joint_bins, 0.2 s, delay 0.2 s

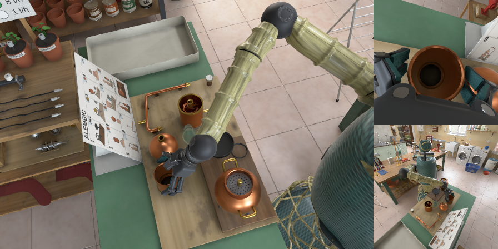R joints 113 -6 74 102 71 48 70, 585 432 867, 38 49 -78, 79 -62 0, 112. Torso joints 471. Camera 197 649 1903, 39 -36 -85, -75 -66 -6

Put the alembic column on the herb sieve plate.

128 128 128 128 129 128 128 163 128
